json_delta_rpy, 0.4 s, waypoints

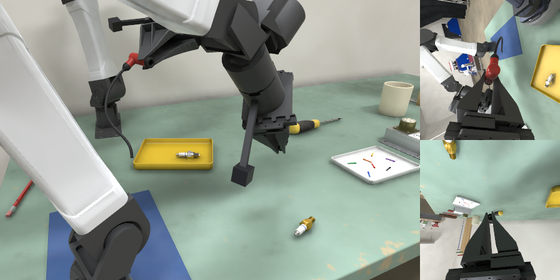R 352 -172 902, 57 41 -71, -75 61 -25, 9. L 156 18 1026, -32 -80 -50, 36 38 -85, 19. Camera 107 -576 1124, 26 87 -41, 96 -29 0

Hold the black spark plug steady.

{"right": {"position": {"x": -15.8, "y": 3.2, "z": 32.0}, "rotation": {"roll": -4.6, "pitch": -12.0, "yaw": 20.9}, "grip": 0.06}, "left": {"position": {"x": 0.1, "y": 0.0, "z": 0.1}, "grip": 0.19}}
